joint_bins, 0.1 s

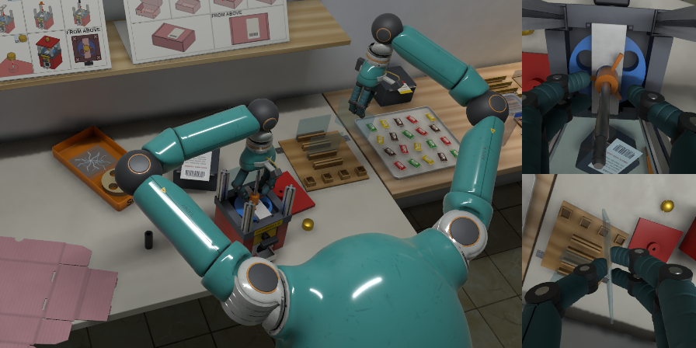R joints 138 72 -79 83 115 -107 -75, 535 -228 293, -3 6 -100, -52 85 7, 0, tips 0 -8 145, 12 7 146, -12 7 146. L joints 127 62 -71 114 110 -94 4, 432 91 184, -2 -3 -100, -21 98 -2, 32, tips 0 25 145, 12 -25 147, -12 -24 146. Torso joints 348. Base. Camera -531 587 1318, 63 -33 -70, -36 -93 12

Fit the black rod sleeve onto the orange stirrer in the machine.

128 128 128 128 128 128 128 0 128 128 128 128 128 128 128 128 128 136 128 130 121 135 121 126 66 128 128 128 128 128 128 128 128 128 128 128 128 128
